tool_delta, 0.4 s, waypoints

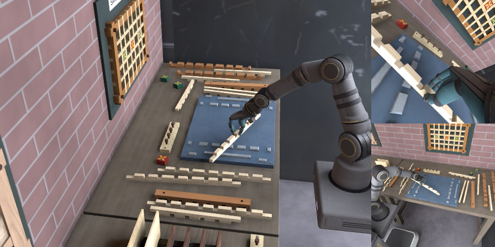R 190 1020 1521, 2 100 0, -82 1 57, 12, tips 13 26 105, 18 49 106, 3 51 105. Base. Camera 1072, -1 54 84, 100 2 0

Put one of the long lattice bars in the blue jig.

R395503499498500463488t501504499i500497499m500499501 B500500500
